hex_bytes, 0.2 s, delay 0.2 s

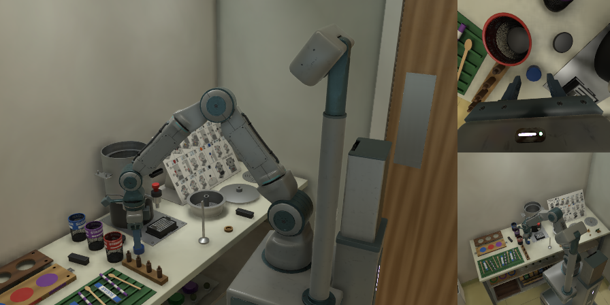R -302 794 1208, 0 100 0, -16 0 99, 55. Base. Camera 842, 0 38 93, 100 1 0

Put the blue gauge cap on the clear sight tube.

80C8028B6800800800811800800800
